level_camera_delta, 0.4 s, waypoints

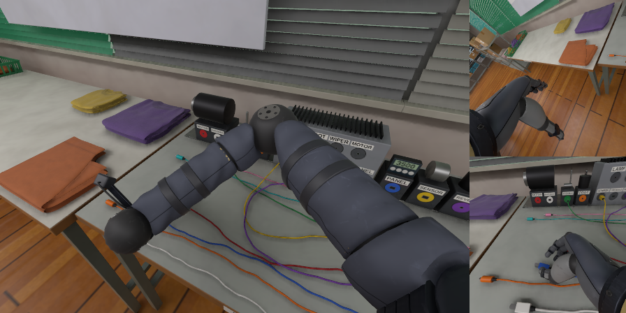R -217 460 371, -49 77 41, 64 0 77, 13, tips 15 27 124, 15 67 125, 6 44 74, -10 40 66, -21 39 59. L -581 80 -11, 0 100 0, 47 0 -88, 96, tips 15 12 123, 21 -106 124, 4 -106 125, -13 -107 122, -28 -104 102. Base. Head -28 38. Camera 1303, 0 62 79, 100 0 0

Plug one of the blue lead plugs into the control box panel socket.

R500530499500499500499t500500500i500500500m500500500r500500500l500500500 L500500500 B500500500 E501500
